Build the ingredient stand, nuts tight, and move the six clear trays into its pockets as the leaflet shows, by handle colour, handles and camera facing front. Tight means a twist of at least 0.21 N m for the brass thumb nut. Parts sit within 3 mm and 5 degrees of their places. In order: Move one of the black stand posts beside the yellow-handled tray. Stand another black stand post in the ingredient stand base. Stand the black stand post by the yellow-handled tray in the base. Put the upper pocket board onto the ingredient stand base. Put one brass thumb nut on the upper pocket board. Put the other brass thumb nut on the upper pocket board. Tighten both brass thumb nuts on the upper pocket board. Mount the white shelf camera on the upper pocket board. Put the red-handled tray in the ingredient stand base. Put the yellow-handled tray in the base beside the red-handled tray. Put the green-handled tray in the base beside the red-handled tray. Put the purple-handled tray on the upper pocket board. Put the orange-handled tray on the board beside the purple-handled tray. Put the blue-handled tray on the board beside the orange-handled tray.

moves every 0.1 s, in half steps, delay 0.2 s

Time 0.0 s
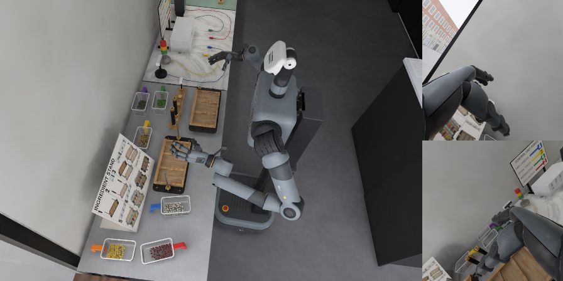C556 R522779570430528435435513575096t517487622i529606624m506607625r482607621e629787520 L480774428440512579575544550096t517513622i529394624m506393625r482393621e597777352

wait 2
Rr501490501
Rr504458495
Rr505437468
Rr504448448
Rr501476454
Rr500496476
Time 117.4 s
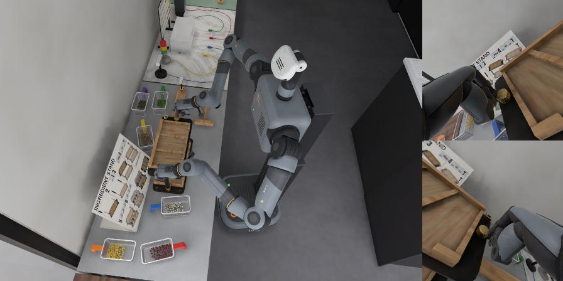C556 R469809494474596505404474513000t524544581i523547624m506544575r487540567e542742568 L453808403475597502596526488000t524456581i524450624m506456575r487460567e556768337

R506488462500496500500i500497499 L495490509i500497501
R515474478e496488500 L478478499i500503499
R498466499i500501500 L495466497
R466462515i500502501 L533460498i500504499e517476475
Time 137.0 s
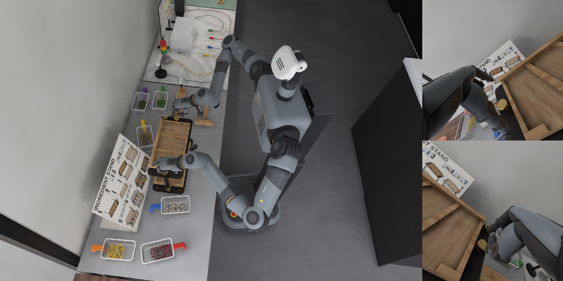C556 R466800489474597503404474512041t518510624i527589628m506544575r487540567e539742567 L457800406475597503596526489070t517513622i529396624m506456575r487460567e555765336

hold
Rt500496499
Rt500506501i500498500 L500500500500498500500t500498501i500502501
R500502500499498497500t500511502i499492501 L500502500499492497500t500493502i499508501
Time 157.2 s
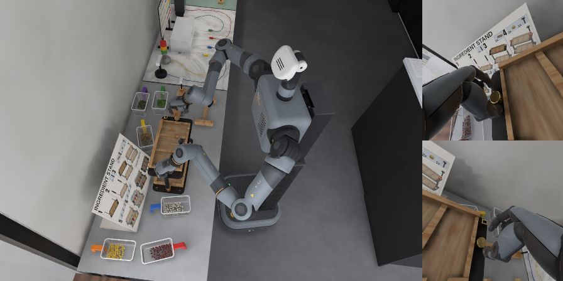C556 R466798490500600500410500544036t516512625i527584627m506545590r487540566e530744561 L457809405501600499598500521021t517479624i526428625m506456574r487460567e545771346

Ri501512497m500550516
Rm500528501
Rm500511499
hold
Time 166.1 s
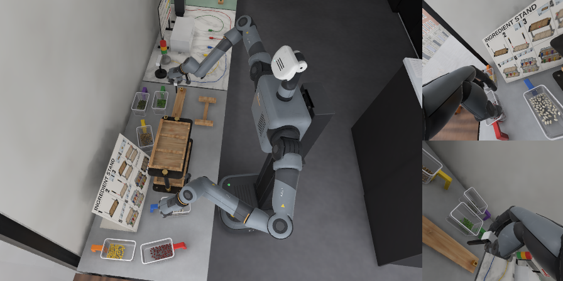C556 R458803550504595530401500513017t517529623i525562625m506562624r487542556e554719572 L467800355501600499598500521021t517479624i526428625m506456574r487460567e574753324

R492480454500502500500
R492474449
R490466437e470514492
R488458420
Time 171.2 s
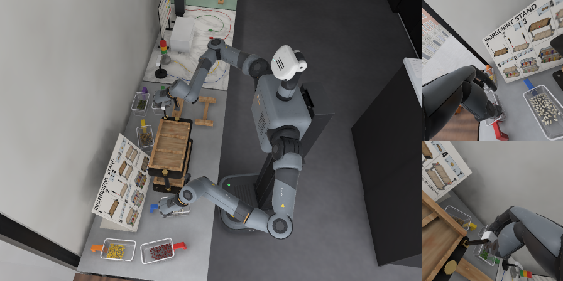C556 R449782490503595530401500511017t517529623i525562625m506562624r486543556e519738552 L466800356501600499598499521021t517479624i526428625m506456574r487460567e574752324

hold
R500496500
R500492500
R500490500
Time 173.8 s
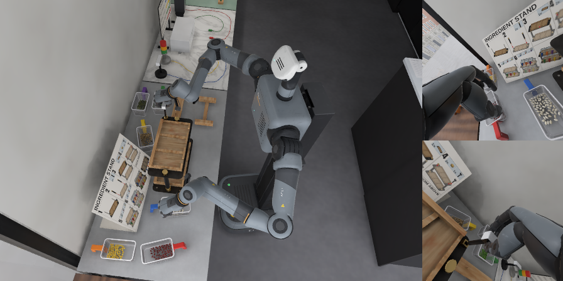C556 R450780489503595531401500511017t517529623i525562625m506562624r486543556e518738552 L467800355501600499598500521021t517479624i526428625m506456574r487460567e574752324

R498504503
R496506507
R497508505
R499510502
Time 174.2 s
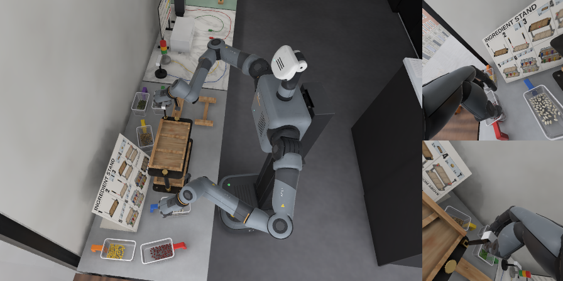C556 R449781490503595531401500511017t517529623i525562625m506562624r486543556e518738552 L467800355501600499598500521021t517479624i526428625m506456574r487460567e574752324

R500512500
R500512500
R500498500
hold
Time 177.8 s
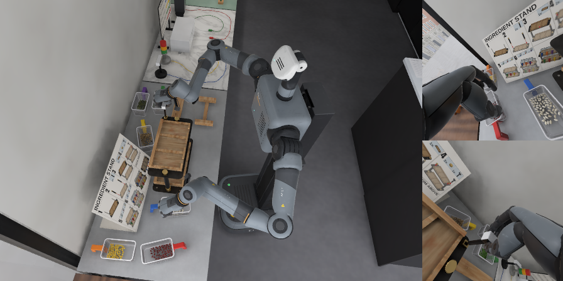C556 R450780489504595531401500512017t517529623i525562625m506562624r486543556e518739551 L467800356501600499598500521021t517479624i526428625m506456574r487460567e574752324

R501504503495498497500
R501506503495498497500
hold
R500500500
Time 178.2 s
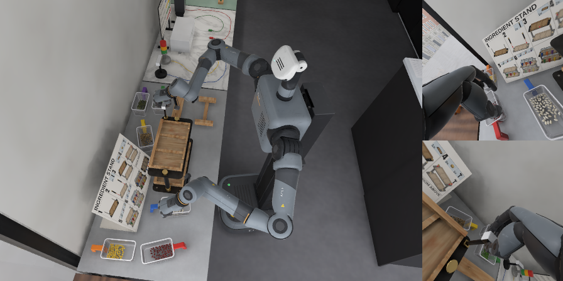C556 R450781489505596527401502511017t517529623i525562625m506562624r486543556e519739553 L467800355501600499598499521021t517479624i526428625m506456574r487460567e574752324

hold
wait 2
R500502500
hold
R500504500
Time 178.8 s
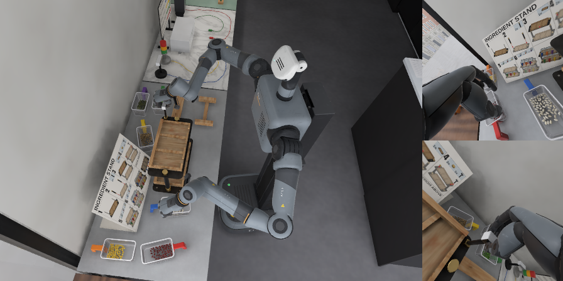C556 R450782489506596527401503511017t517529623i525562625m506562624r486543556e519739553 L467800355501600499598500521021t517479624i526428625m506456574r487460567e574752324

hold
R501504498
hold
R502504501
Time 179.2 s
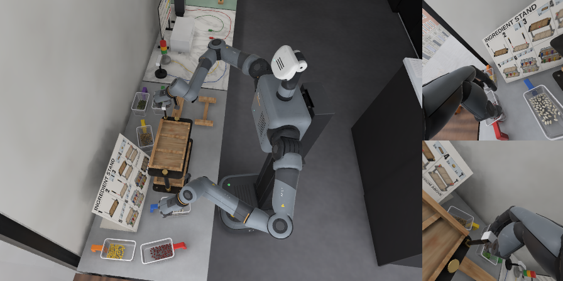C556 R450782489506596527401503511017t517529623i525562625m506562624r486543556e519739553 L467800355501600499598499521021t517479624i526428625m506456574r487460567e574752324

hold
R500504500
R500504500
R500504500
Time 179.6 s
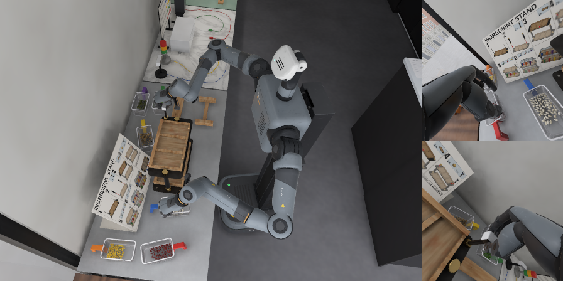C556 R450783489506596527401503511017t517529623i525562625m506562624r486543556e519739553 L467800356501600499598500521021t517479624i526428625m506456574r487460567e574752324

R502504501
hold
R500502500
R500504500
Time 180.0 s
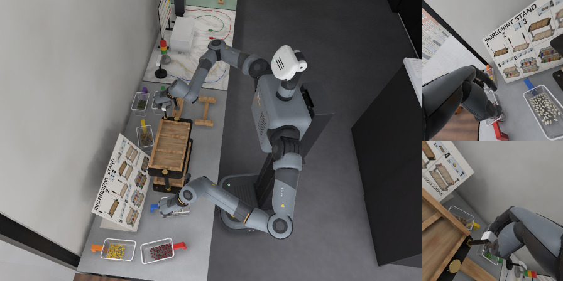C556 R450784489506596527401503511017t517529623i525562625m506562624r486543556e519740553 L467800355501600499598499521021t517479624i526428625m506456574r487460567e574752324

R500504500
R500504500
hold
R500502500
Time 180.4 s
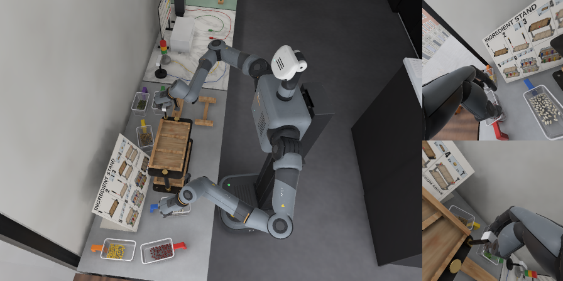C556 R450785489506596527401503511017t517529623i525562625m506562624r486543556e519740553 L467800355501600499598500521021t517479624i526428625m506456574r487460567e574752324

R500502500
R502504501
R502504501
R500504500
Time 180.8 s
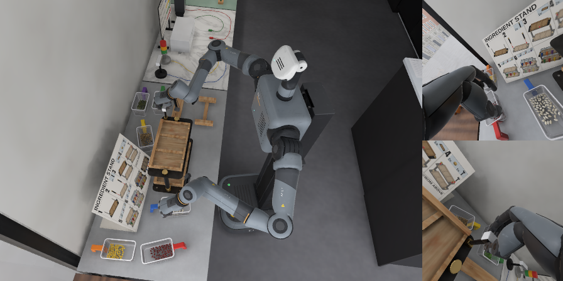C556 R450786489506596527401503511017t517529623i525562625m506562624r486543556e519740553 L467800355501600499598500521021t517479624i526428625m506456574r487460567e574752324

hold
R500502500
R500504500
hold
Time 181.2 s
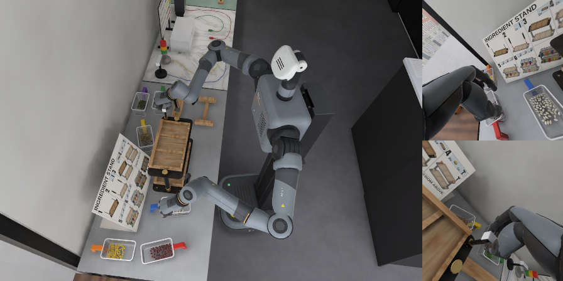C556 R450786489506596527401503511017t517529623i525562625m506562624r486543556e519741553 L467800356501600499598500521021t517479624i526428625m506456574r487460567e574752324

R500502500
R500502500
R501504498
R501504498
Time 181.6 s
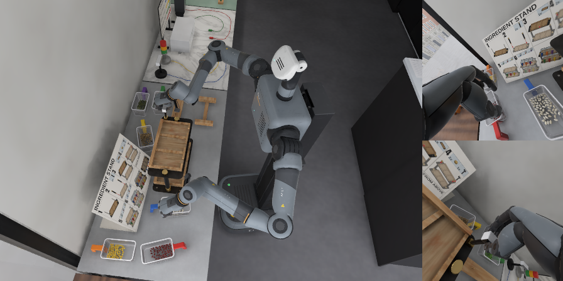C556 R450787489506596527401503511017t517529623i525562625m506562624r486543556e520741553 L467800356501600499598500521021t517479624i526428625m506456574r487460567e574752324

R502504501
hold
hold
hold
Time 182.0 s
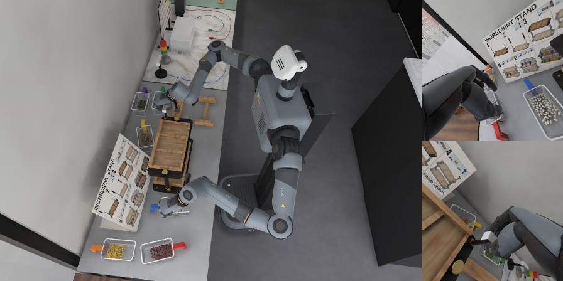C556 R450788489505596527401503511017t517529623i525562625m506562624r486543556e520741553 L467800355501600499598500521021t517479624i526428625m506456574r487460567e574752324

R499500502
hold
hold
R503498499
hold
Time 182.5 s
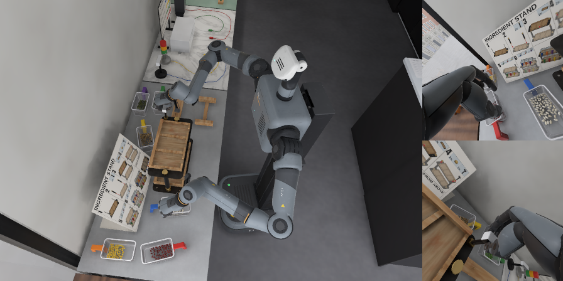C556 R450788489506596527401503511017t517529623i525562625m506562624r486543556e520741553 L467800355501600499598499521021t517479624i526428625m506456574r487460567e574752324

R502500501
R502502501
hold
R500504500
R501504498
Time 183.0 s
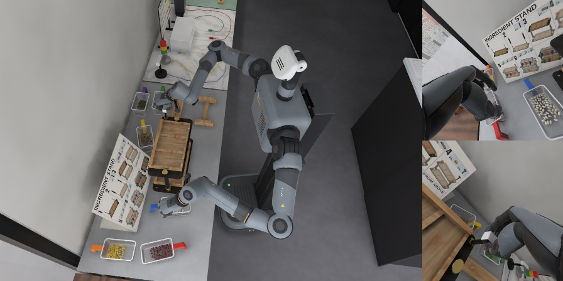C556 R450788489505596527401503511017t517528623i525562625m506562624r486543556e520741553 L467800355501600499598500521021t517479624i526428625m506456574r487460567e574752324

hold
R500502500
R498500499
hold
R498500499
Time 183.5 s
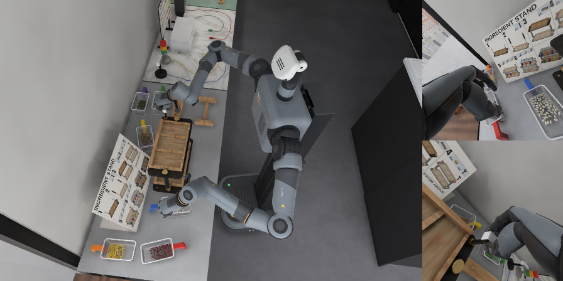C556 R450788489506596527401503511017t517528623i525562625m506562624r486543556e519741552 L467800355501600499598500521021t517479624i526428625m506456574r487460567e574752324

R497496498t503519494m500492497
R498498499
R499502502
hold
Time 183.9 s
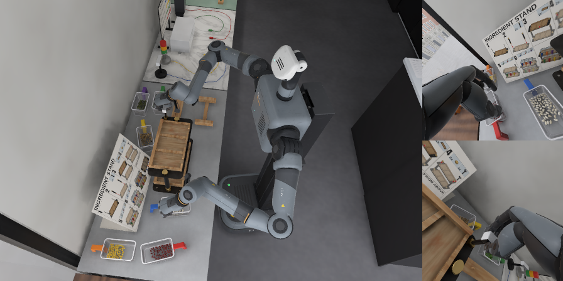C556 R450787489506596527401503511017t517528623i525562625m506562624r486543556e519741552 L467800356501600499598500521021t517479624i526428625m506456574r487460567e574752324

R500502500
R500504500
R501504498
hold
R499502502
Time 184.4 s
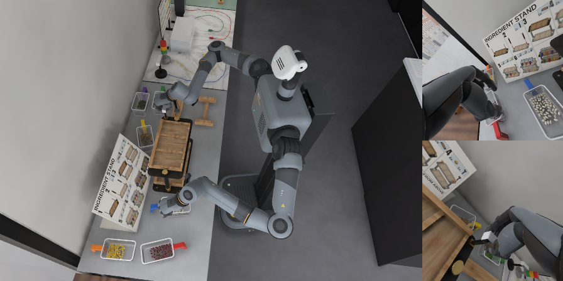C556 R449788489506596527401503511017t517529623i525562625m506562624r486543556e519742552 L467800355501600499598500521021t517479624i526428625m506456574r487460567e574752324

R499500506
R500500504
R500498500
R502496501
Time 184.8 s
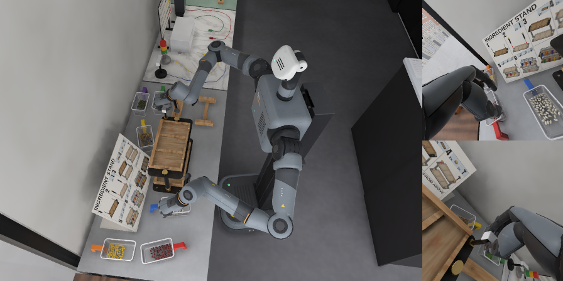C556 R449788490506596527401503511017t517529623i525562625m506562624r486543556e520741553 L467800355501600499598500521021t517479624i526428625m506456574r487460567e574752324

R502500501
hold
R500504500
hold
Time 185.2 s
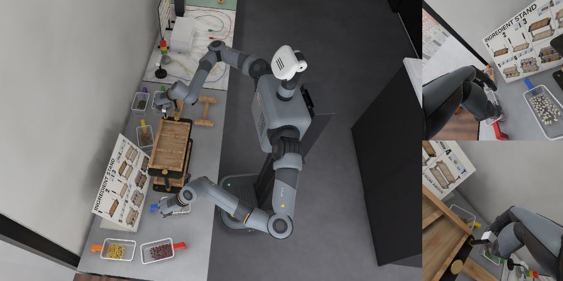C556 R450788490506596527401503511017t517529623i525562625m506562624r486543556e520741553 L467800355501600499598499521021t517479624i526428625m506456574r487460567e574752324

R502504501
hold
R501502503
R501500503
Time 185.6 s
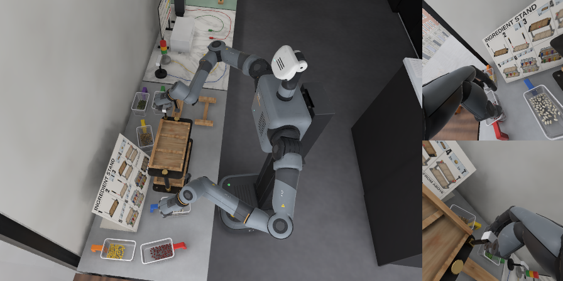C556 R450788490505596527401503511017t517529623i525562625m506562624r486543556e520741553 L467800355501600499598500521021t517479624i526428625m506456574r487460567e574752324

R503500502
R504498500
R503498499
R501500498
R501502498
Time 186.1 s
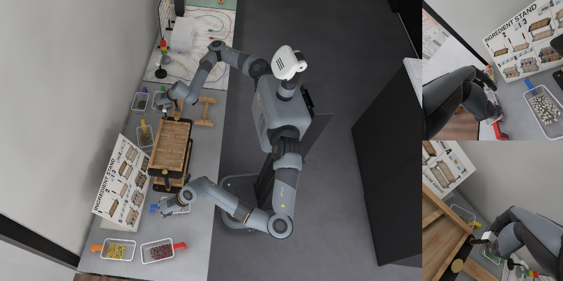C556 R450787490506596527401503511017t517529623i525562625m506562624r486543556e520741553 L467800356501600499598499521021t517479624i526428625m506456574r487460567e574752324

R501502498
R500504500
hold
R502504501
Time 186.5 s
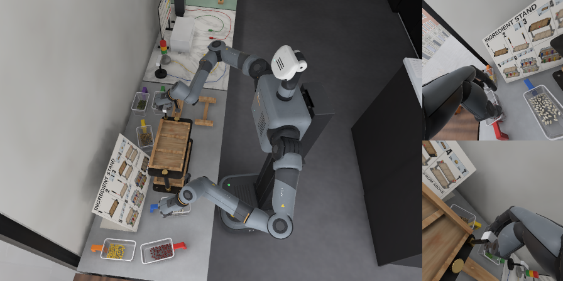C556 R450788489505596527401503511017t517529623i525562625m506562624r486543556e520742553 L467800355501600499598500521021t517479624i526428625m506456574r487460567e574752324

R503502499
R502500497
R501500498
R501498498
R499498497
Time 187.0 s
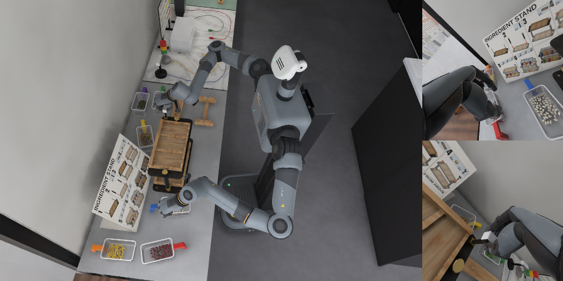C556 R450788489505596527401503511017t517529623i525562625m506562624r486543556e520742553 L467800356501600499598499521021t517479624i526428625m506456574r487460567e574752324

hold
R501500498
R501502498
R502504501
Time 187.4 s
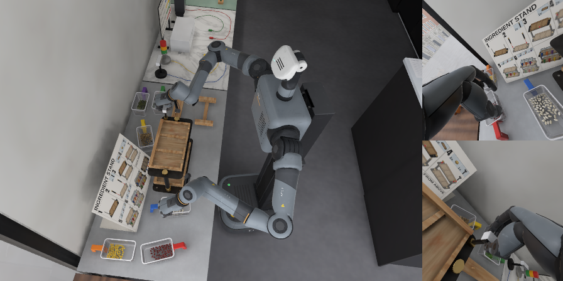C556 R450788489506596527401503511017t517529623i525562625m506562624r486543556e519742552 L467800356501600499598499521021t517479624i526428625m506456574r487460567e574752324

R502504501
hold
hold
R497500498
hold
